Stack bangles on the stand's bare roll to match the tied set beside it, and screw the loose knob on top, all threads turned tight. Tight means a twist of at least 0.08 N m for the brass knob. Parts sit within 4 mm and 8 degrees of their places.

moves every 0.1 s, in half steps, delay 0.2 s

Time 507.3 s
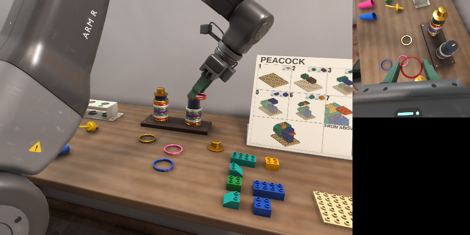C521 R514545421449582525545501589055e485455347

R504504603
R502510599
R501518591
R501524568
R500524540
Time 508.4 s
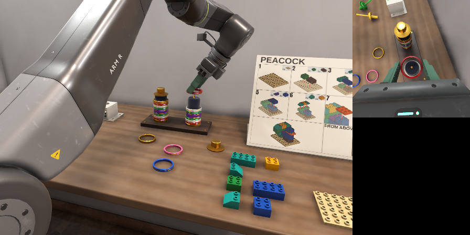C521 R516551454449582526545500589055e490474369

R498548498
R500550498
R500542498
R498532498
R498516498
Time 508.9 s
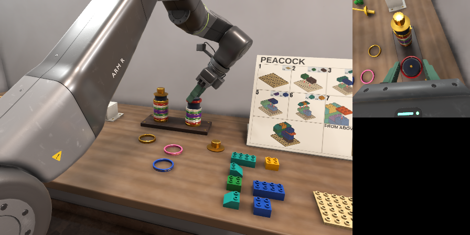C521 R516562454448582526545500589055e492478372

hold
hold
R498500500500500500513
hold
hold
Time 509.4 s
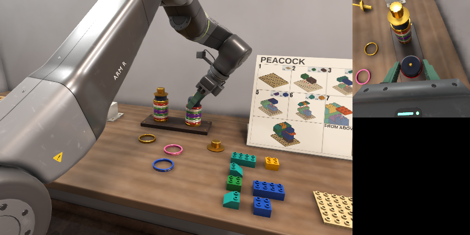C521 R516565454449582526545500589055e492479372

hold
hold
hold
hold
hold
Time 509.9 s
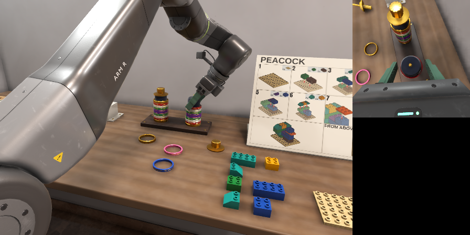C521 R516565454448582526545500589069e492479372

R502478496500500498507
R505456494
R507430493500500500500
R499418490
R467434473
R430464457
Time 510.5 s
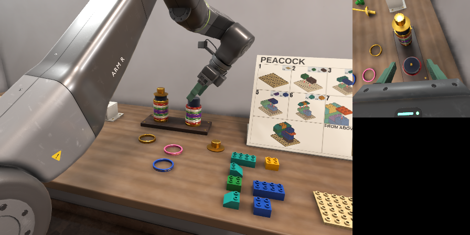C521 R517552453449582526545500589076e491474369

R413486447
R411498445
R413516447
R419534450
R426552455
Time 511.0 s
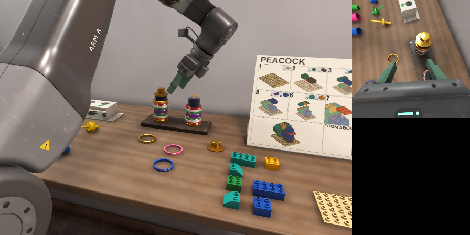C521 R496549440449582526545500589076e478458357

R436564460
R445574464
R453576469
R466564477
R479544486
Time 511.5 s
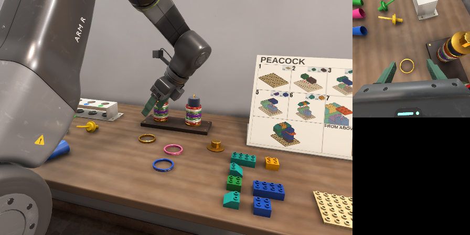C521 R479569429449582526545500589076e472456356

R489522493
hold
hold
hold
hold
hold
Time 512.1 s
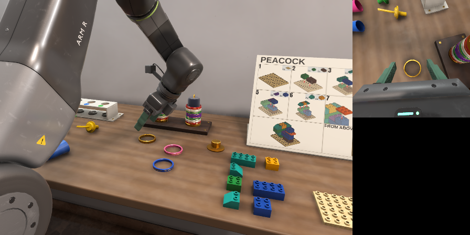C521 R477573428449582526545500589076e472458358

R502498498
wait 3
R498512500
R498528498
R498542498
R500548498
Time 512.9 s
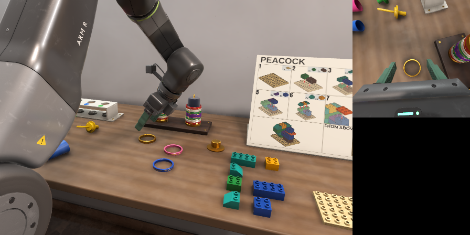C521 R477576428449582526545500590076e473459360

R500540498
R500528498
R498512498
hold
hold
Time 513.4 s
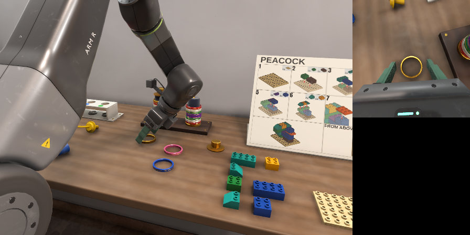C521 R477585428449582526545500589076e475463364

R500498498500500500475
hold
hold
hold
hold
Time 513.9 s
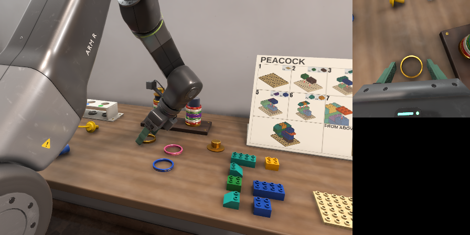C521 R477585428449582526545500589064e475463364

hold
hold
R498498500500500500495
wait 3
R500480498
R504458500
R512432505
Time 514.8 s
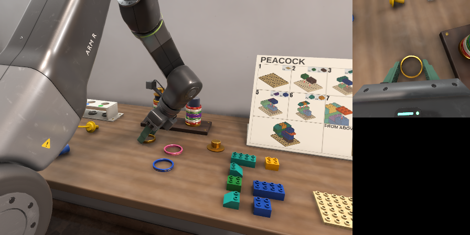C521 R477584428448582525545500589055e475463364

R517414512
R523402514
R528402517
R536406524
R545416531
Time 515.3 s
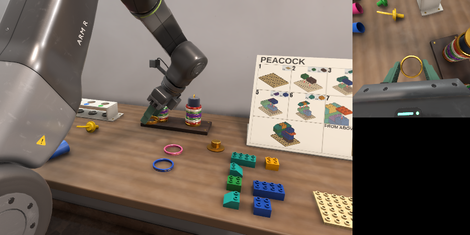C521 R481564431449582526545500589055e472455355

R559432538
R570450545
R579470552
R581488554
R583506552
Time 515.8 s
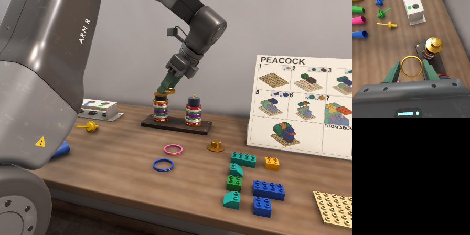C521 R497546441449582525545501589055e479460358

R576516550
R553526535
R528530519
R510518505
hold
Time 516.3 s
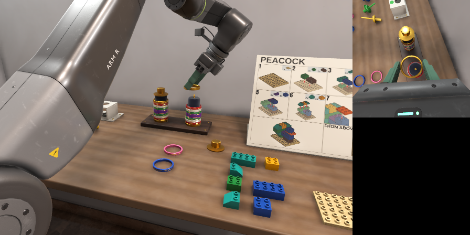C521 R515549454448582525545501589055e490474369

R498498498
hold
R498502500
R500514500
R500528498
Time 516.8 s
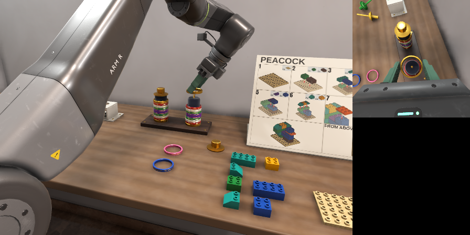C521 R516551454449582526545500589055e490475369

R500540498
R498542498
R498536498
R498526498
R498514498
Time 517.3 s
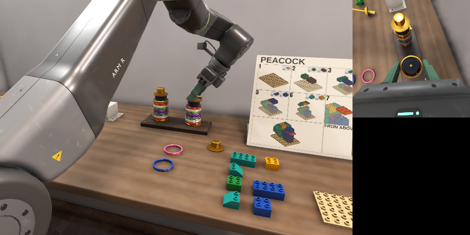C521 R516560454448582526545500589055e492478371

hold
hold
R498498500500500500514
hold
hold
hold
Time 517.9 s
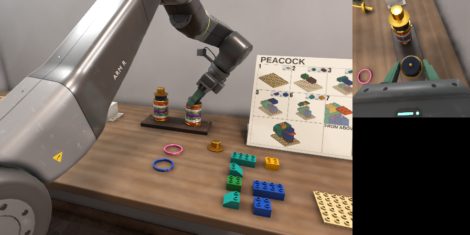C521 R516563454448582526545500589055e492478372

R498498498
hold
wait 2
R502480496500500498508
R507458493500498498500
R512436475499494494500
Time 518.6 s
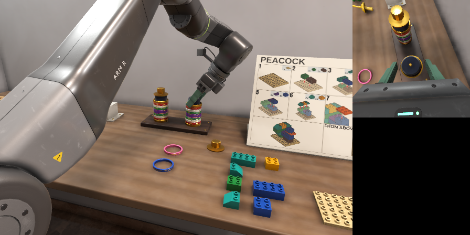C521 R517560454449582526545500589072e492478371

R519428454493488487468
R522438436492482481500
R524464424490478477500
R524488418490478475500
R524504420493476473500
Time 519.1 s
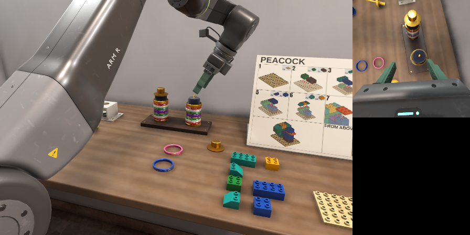C521 R522547441457589515533500594065e489468364

R523526430493476473500
R520546442493476473500
R517560449495476473500
R517566453497476472500
R514568459497478472500
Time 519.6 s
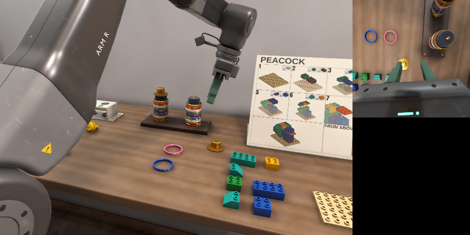C521 R528556424478598503512500599045e484462358

R514566463499480474500
R511554471500484480500
R508538481500488484500
R503520490
R500506496500498498500
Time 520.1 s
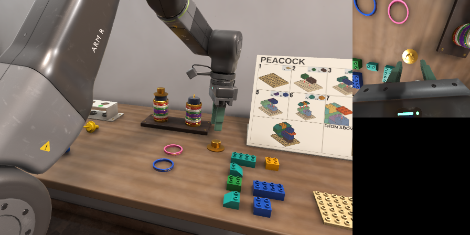C521 R532571415499600500495500600045e482461358

hold
hold
R498512498
R498526498
R500542498
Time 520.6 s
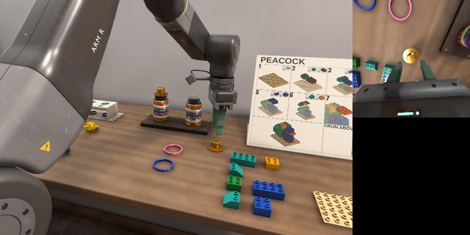C521 R532573415500600500494500600045e482461358

R500546498
R498540498500500498500
R498526498
R498512500
hold
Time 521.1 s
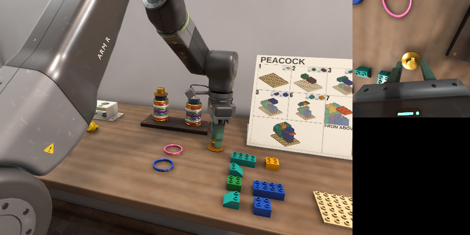C521 R532584415500600500494500600045e484465362

hold
R498498498500500500474
hold
hold
hold
hold
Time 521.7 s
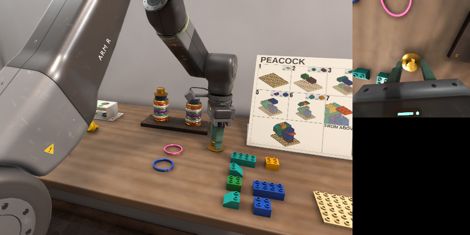C521 R532584415500600500494500600028e485466363

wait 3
R498476502500498500500
R498450504500494500500
R495420512502486500500
R490402519500478500500
R487392527500472500500
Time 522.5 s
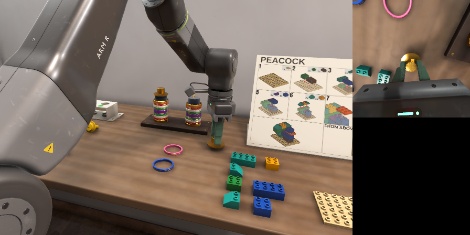C521 R532577416500600500491500600028e482462359

R485392535500470500500
R479400548500468500500
R474416564500464500500
R468442581500464500500
R463466593500464500500
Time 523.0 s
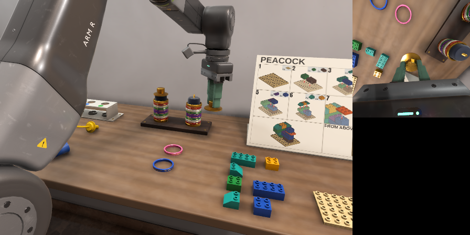C521 R528550426500600500464500593028e476458357

R460492599500464500500
R463512593502466500500
R473526566502474500500
R485530535502480500500
R495520512
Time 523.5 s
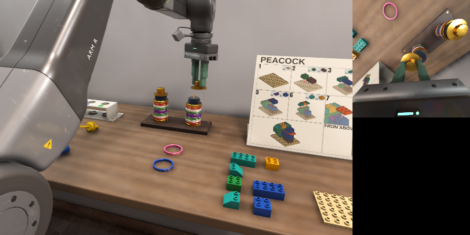C521 R518546450500600500436500577028e474470372

R498506502
R498498500500500500500
hold
hold
R500504498
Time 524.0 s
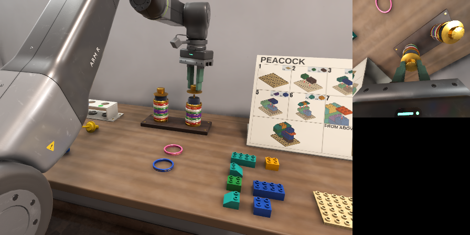C521 R517550454500600500431500573028e474472374

R500510498
R500514498
R500514498
R500514498
R498512498
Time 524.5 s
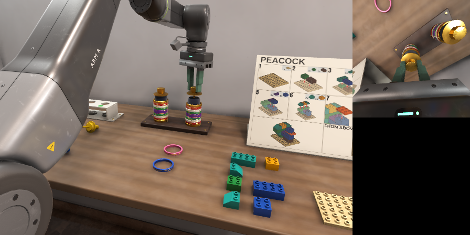C521 R517553454500600500431500573028e474472374

R498506498
hold
hold
R500502500500544500500
R500502498500590500500
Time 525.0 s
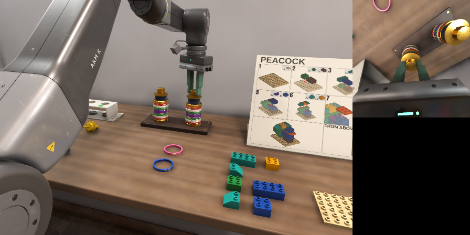C521 R517554453500600500431500573027e474473375

R500502498500610500500
R500502498500612500500
R500502498500610500500
R500502498500610500500
R498502498500612500500
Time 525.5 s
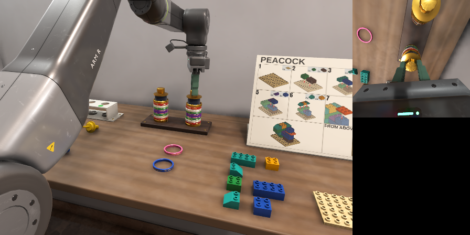C521 R517554453500600500517500599027e474473375

R498502498500612500500
R498502498498612500500
R498502498498612500500
R498502498500610500500
R498502498500602500500
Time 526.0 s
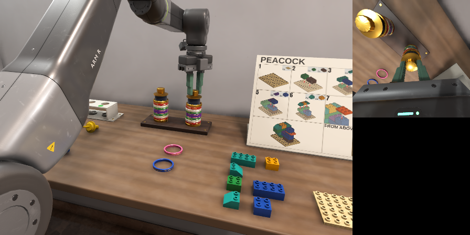C521 R517554453501600500593500537027e474473375

R498502498500566500500
R498502498500526500500
hold
hold
R498502498500500500510
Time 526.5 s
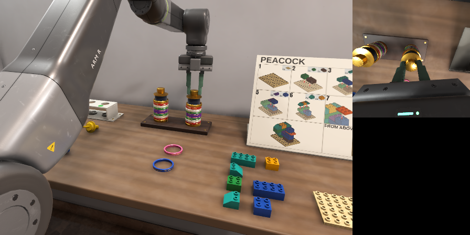C521 R517554453500600500599500489027e474473375

R498502498500500500508
hold
hold
R500498498500494500500
R500498498500456500500
R500498498500412500500
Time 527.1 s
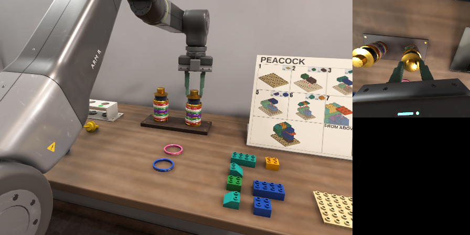C521 R517555453500600500600500494035e474473375

R498498498502392500500
R498498498502390502500
R498498498500390500500
R500498498500388500500
R498498498500388500500
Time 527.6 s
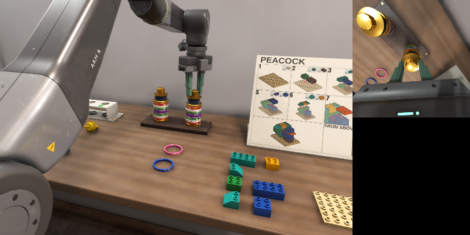C521 R517555453500600500568500573035e474473375

R500498498500390500500
R498498498500390500500
R500498498500388500500
R500498498502388500500
R500498500502390502500
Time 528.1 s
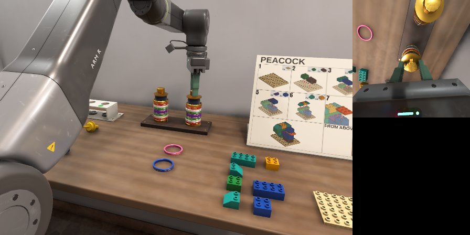C521 R517555453500600500472500596035e474473375

R498498498500390500500
R498498498500388500500
R498498498500388500500
R500498498500390500500
R500498498500390500500
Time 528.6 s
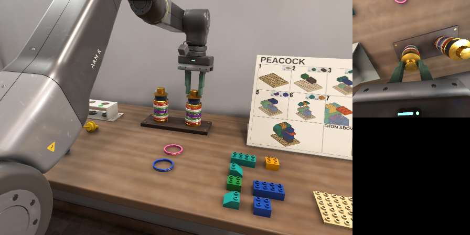C521 R517555453500600500403500525035e474473375

R498498500502388500500
R498498500502388500500
R498498498500390500500
R500498498500390500500
R500498498502388500500
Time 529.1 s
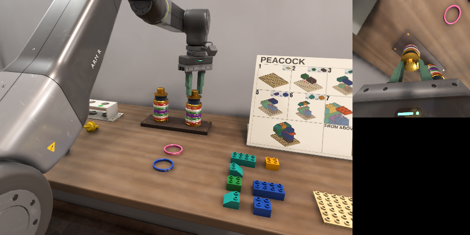C521 R517555453500600500428500430035e474473375

R500498498502388500500
R498498498500390500500
R498498498500390500500
R498498498502388500500
R500498498502388500500
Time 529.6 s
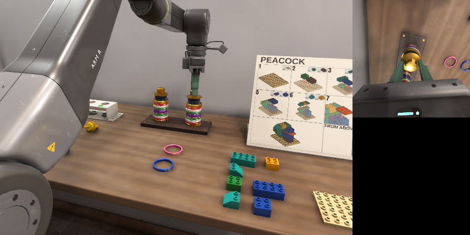C521 R517555453500600499523499403035e474473375

R500498498500398500500
R500498500500436500500
R498498500500476500500
R498498498
R498498498502500500483
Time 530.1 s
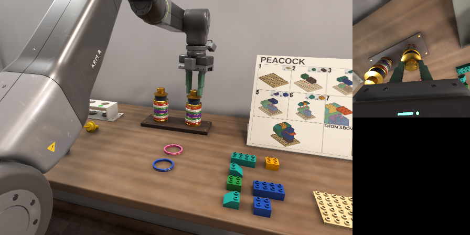C521 R517554453500600499580500440035e474473375

hold
R500498498500500500500
hold
hold
hold
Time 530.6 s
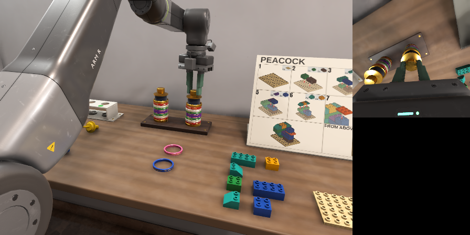C521 R517554453500600500580500441027e474473375

R500500498500508500500
R500500498500546500500
R500500498500586500500
R500500498498606500500
R500500498498610500500
R500500498498612500500
R500500498498612500500
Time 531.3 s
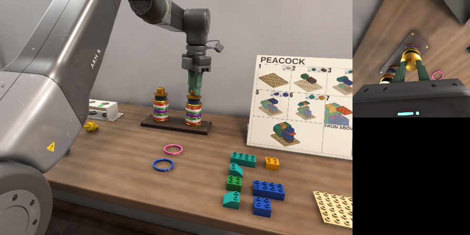C521 R517554453500600500520500402027e474473375

R500500498498612500500
R500500498498610500500
R500500498498610500500
R500500498498612500500
R500500498498612500500
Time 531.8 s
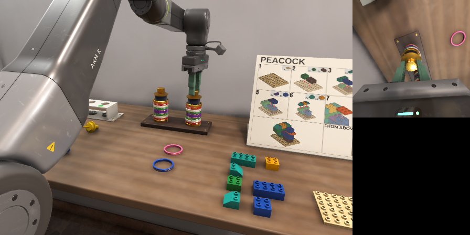C521 R517554454500600501426500432027e474473375

R498500496498610500500
R498500496500610500500
R498500496500612500500
R498500496498612500500
R498500496498610502500
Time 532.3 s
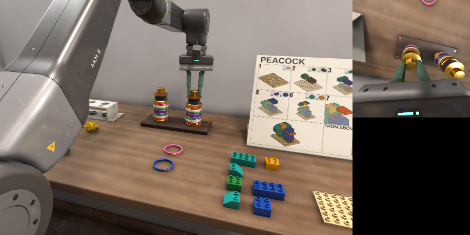C521 R517554454500600501402500518027e474472375

R498500498500610500500
R498500498500612500500
R498500498500612500500
R498500498500610500500
R498500498500610500500
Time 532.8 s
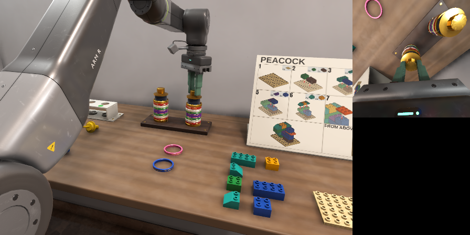C521 R517554453500600500465500594027e474473375

R498500498500612500500
R498500498500612500500
R498500498498610502500
R498500498500610502500
R498500498500612500500
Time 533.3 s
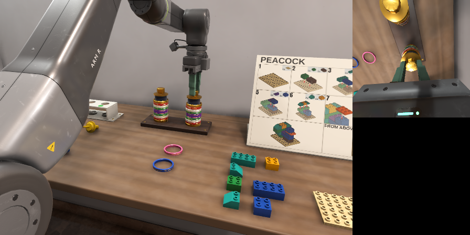C521 R517555453500600500562499578027e474473375

R498500498500612500500
R498500498500604500500
R498500498498566500500
hold
hold
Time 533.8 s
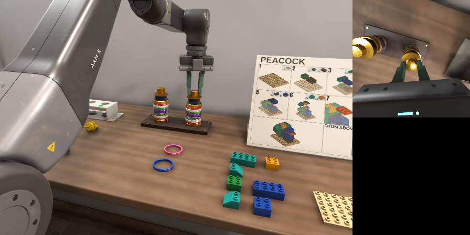C521 R517555453500600500599500490027e474473375

R498500498500500500500
hold
R498500498500500500510
R500500498500500500509
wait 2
R498496500500492500500
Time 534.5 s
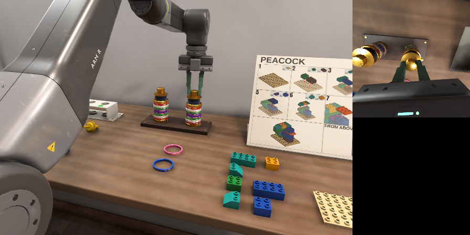C521 R517555453500600500599500488037e474473375

R498496500500454500500
R498498498502412500500
R500498498502392500500
R500498498500390500500
R500500498500390500500
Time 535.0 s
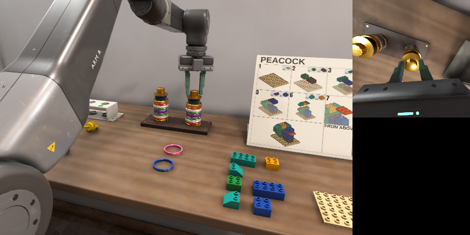C521 R517555453500600500591500540036e474473375

R498498498502388500500
R498496498502388500500
R498498498500390500500
R500500500500390500500
R500500500500388500500
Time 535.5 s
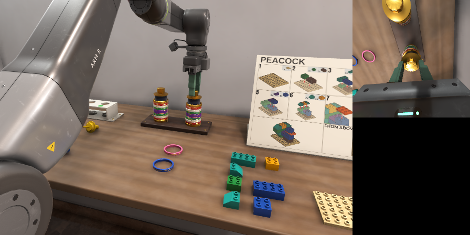C521 R517555453500600500523500597036e474472375

R500498498500388500500
R498498498500388500500
R498498498500390500500
R498498498500390500500
R500498498500390500500
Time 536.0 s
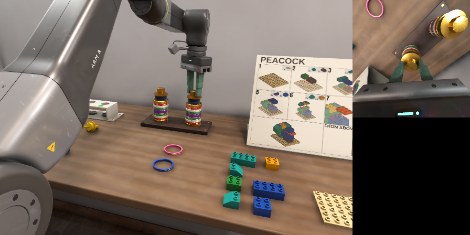C521 R517555453500600500422500562036e474473375

R500498498502388500500
R498498498502388500500
R498498498500390500500
R498500498500390500500
R500500498500388500500
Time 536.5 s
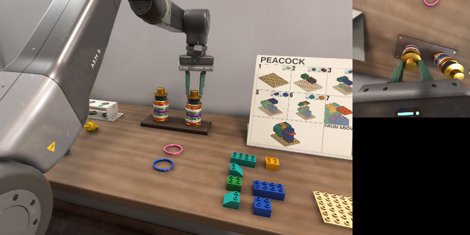C521 R517555453500600500406500465036e474472375

R500498498500388500500
R500498498500390500500
R498498498500390500500
R498498498502388500500
R498498500502388500500
